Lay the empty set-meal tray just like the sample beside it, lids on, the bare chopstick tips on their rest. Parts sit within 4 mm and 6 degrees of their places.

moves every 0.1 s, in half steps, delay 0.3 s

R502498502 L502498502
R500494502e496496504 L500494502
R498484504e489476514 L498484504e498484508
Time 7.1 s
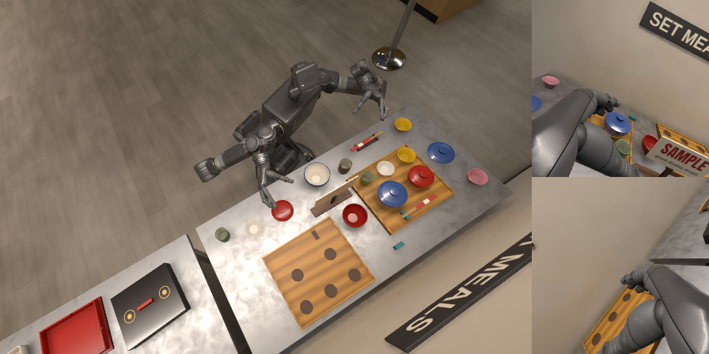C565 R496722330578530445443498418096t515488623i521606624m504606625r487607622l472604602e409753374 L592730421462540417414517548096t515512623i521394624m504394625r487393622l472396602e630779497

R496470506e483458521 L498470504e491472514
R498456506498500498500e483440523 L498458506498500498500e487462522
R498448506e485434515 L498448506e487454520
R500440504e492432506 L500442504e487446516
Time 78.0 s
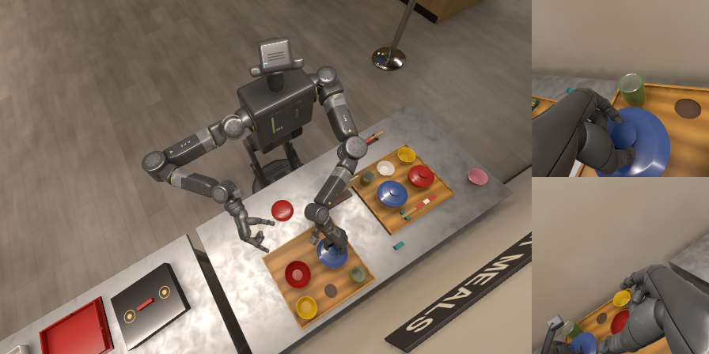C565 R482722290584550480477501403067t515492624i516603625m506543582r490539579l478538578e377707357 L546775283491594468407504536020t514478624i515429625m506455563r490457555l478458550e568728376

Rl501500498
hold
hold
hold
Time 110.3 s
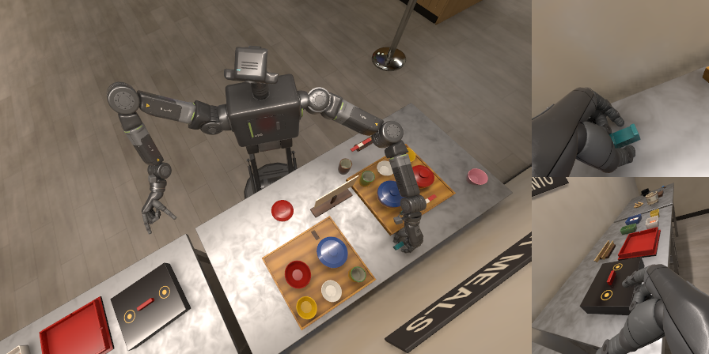C565 R371742308544550426414500449067t515491624i515602625m506544574r490540566l478540559e365654397 L623799290470593478448503586018t515477625i515430626m506456575r490460566l479461559e607733394

Lt500490500i500507500
Lt500489500i500507500
Lt500494500i501507500
Lt501498499i501504499
Lt501495498i501508498m500500498r500499499
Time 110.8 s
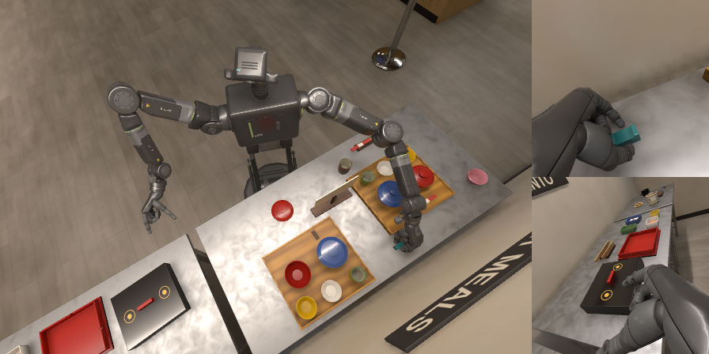C565 R371742309544550426414500449067t515491624i515602625m506544574r490540566l478540559e365654397 L623799290470593478448503586010t515470625i515435626m506456575r490460566l479461559e607733394

Lt501489496i501511496m500500497r500500497l500500497
Lt501487496i502511496m500500497
L498494500i502512496m500500497r500500497
L498474502m500500497r500500497l501500498
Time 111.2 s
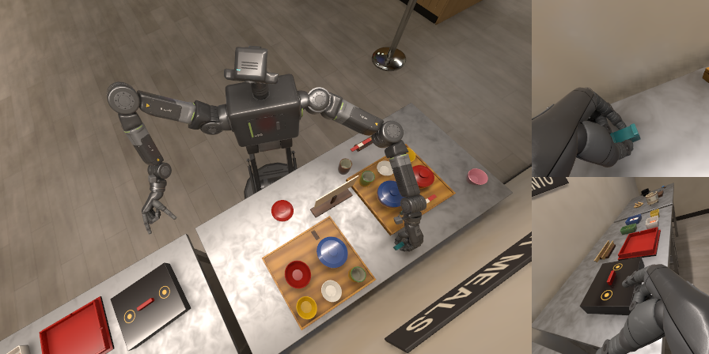C565 R371742309544550426414500449067t515491624i515602625m506544574r490540566l478540559e365654397 L623799290470593478448503586005t515468624i515439626m506456573r490460565l479461558e607733394

L500448502m500500497r500500497l501499498
L502416500m500500497r500500497l500499498
L500396498
L498386500m500500497r500499497l500500498e517452515
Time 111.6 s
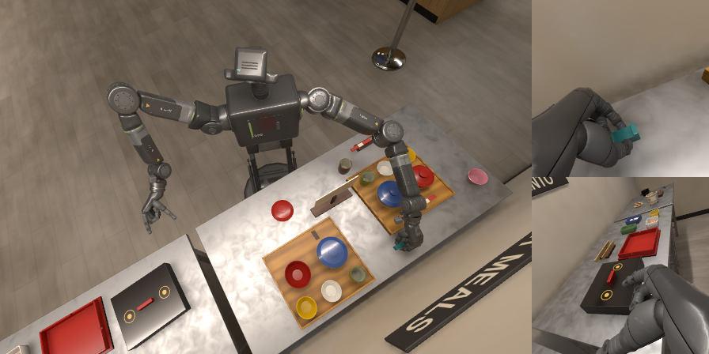C565 R371742308544550426414500449067t515491624i515602625m506544574r490540566l478540559e365654397 L623796290470593478448503586004t515467624i516439625m507456570r490460561l479460555e609731396

L498390500
L498408500m500500497l500499498
L500432500
L500464500m500499498r499499499l500499499
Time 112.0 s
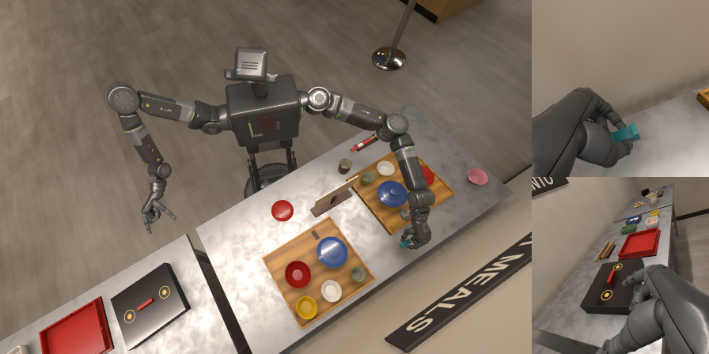C565 R371742308544550426414500449067t515491624i515602625m506544574r490540566l478540559e365655397 L623776290470593478448503586004t515467624i516439625m507456566r491460558l479460553e612722399

hold
hold
Lm500500499r500498499
hold
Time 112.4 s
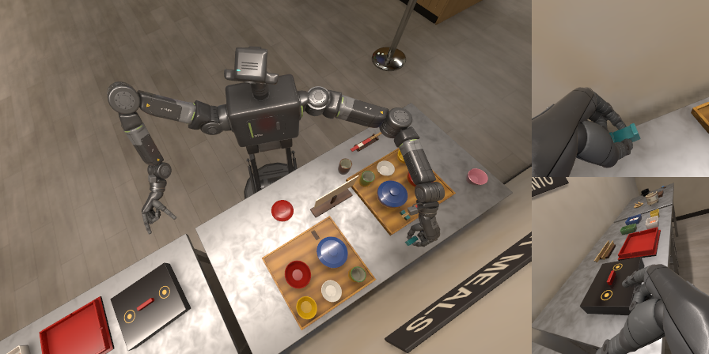C565 R371742309544550426414500449067t515491624i515602625m506544574r490540566l478540559e365654397 L623765290470593478448503586005t515467624i516439625m507455564r490459556l478458551e612720399

B498497503
B494488515
L498496502 B488475532
B482461550
B477451562
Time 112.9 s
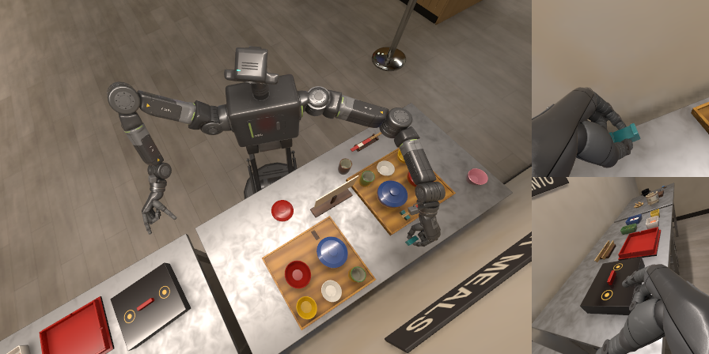C565 R372741307545551427415500448067t515491624i515602625m506544574r490540566l478540559e364655396 L624766292470593478447503585005t515467624i516439625m507455563r490457556l478458551e611720401

B474444570
B474443572
B475445569
B478450563
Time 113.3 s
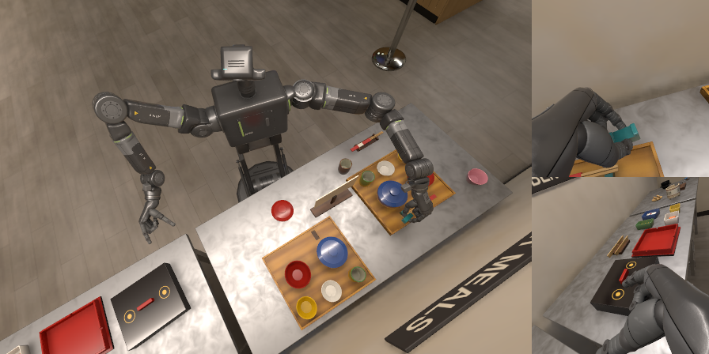C565 R371742297557550435425500434067t515491624i515602625m506544574r490540566l478540559e349655383 L622765324474593473434503575005t515467624i516439625m507455562r490457556l478458551e593719429

B481459552
B487472536
B493486519
hold
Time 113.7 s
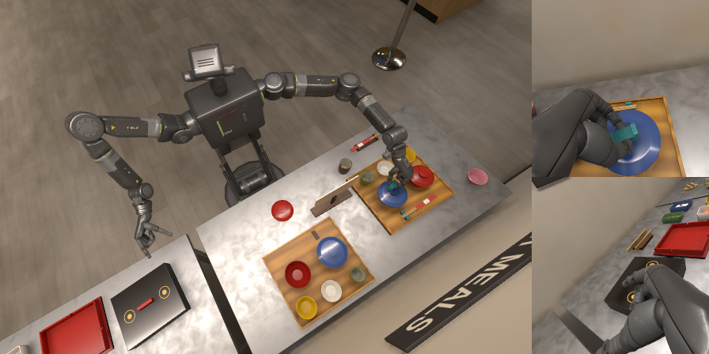C565 R372742285568550446438500422067t515491624i515602625m506544574r490540566l478540559e337654366 L615764357480593469422503562005t515467624i516439625m507455562r490457556l478458551e567720455

hold
hold
hold
hold
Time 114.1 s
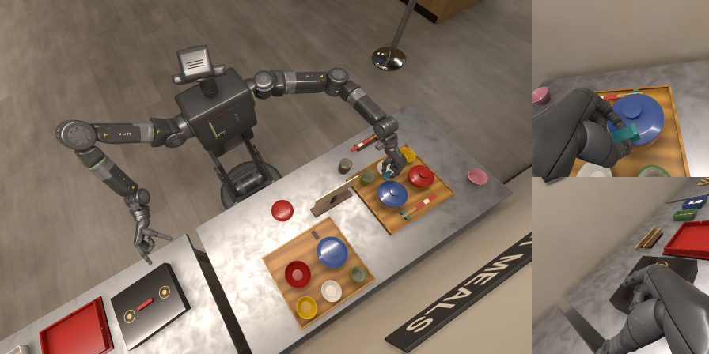C565 R374741283569550449440500420067t515491624i515602625m506544574r490540566l478540559e335654362 L614765362480593468420503559005t515467624i516439625m507455562r490457556l478458551e562720459

hold
hold
hold
hold
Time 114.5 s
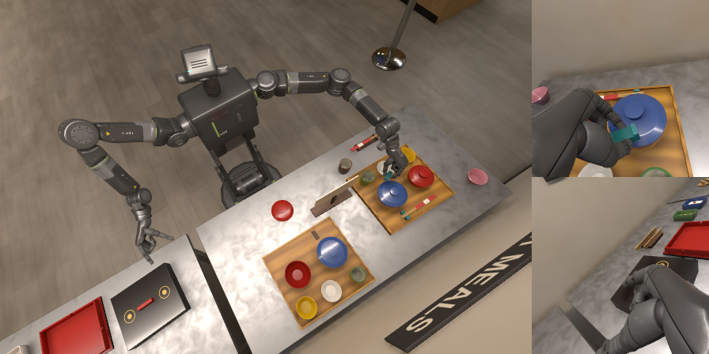C565 R373742283569550448440500420067t515491624i515602625m506544574r490540566l478540559e335655362 L614765362480593469420503560005t515467624i516439625m507455562r490457556l478458551e563720459

L480488487500492500500
L455472470500482500500
L428456453502474500500
L412448442502466500500
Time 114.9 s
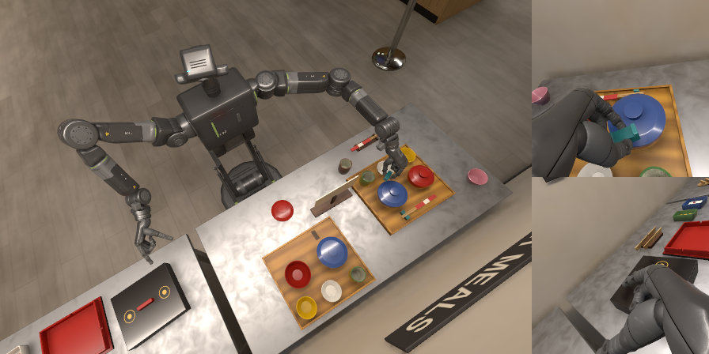C565 R374742283569550448440500420067t515491624i515602625m506544574r490540566l478540559e335655362 L613765362481593468419503558005t515467624i516439625m507455562r490457556l478458551e563719459

L404446436502462500500
L403448434500460500500
L405458434502460500500e497490420
L403470432502458502500e492488406
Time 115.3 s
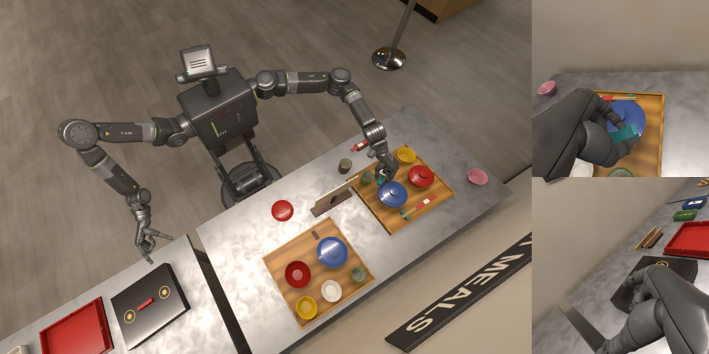C565 R374742283569550448440500420067t515491624i515602625m506544574r490540566l478540559e335654362 L597756351488593466408503540005t515467624i516439625m507455562r490457556l478458551e563717455

L397482430502458502500
L397494432502458502500
L397502430502458502500
L395506430502456502500
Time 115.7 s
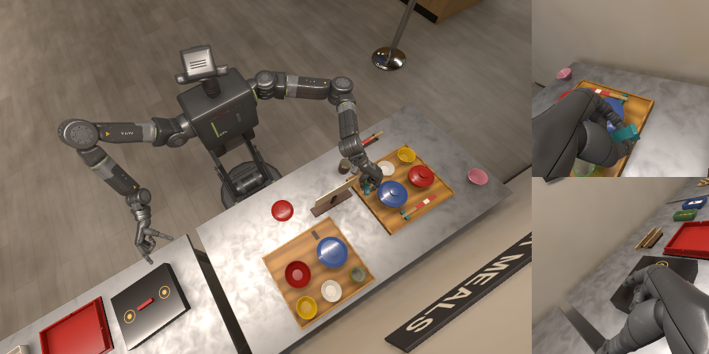C565 R374742283569550448440500420067t515491624i515602625m506544574r490540566l478540559e335655363 L576749336498594465401502510005t515467624i516439625m507455562r490457556l478458551e562716437

L397508432502458502500e433504373
L397512432500458502500e419498373
L399518432500458502500
L400530436502460500500
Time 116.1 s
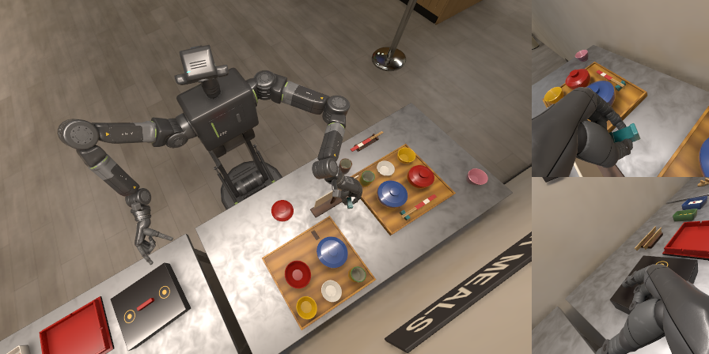C565 R374742283569550448440500420067t515491624i515602625m506544574r490540566l478540559e335654363 L556750322507594467402501481005t515467624i516439625m507455562r490457556l478458551e552717412

L414552445502466500500
L432580457500474502500
L453604470500480502500
L469614481500486502500e435548471
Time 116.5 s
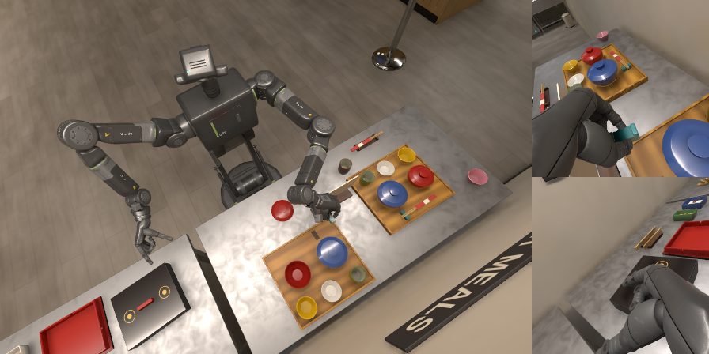C565 R373742282569550448440500420067t515491624i515602625m506544574r490540566l478540559e335654362 L540756311515594470409501459005t515467624i516439625m507455562r490457556l478458551e532719390

L480616489500492500500e447548482
L486614493498494500500e450548488
L490596496
L492566498
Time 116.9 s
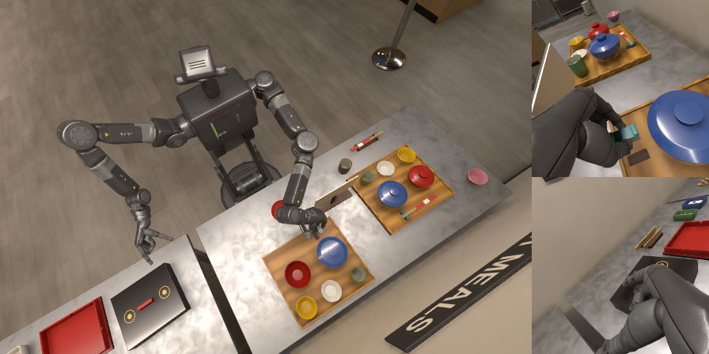C565 R374742283569550449440500420067t515491624i515602625m506544574r490540566l478540559e335654362 L532781305517594472414500449005t515467624i516439625m507455562r490457556l478458551e519728383

L496536500500500500500
hold
Lt503488497i502511497
hold
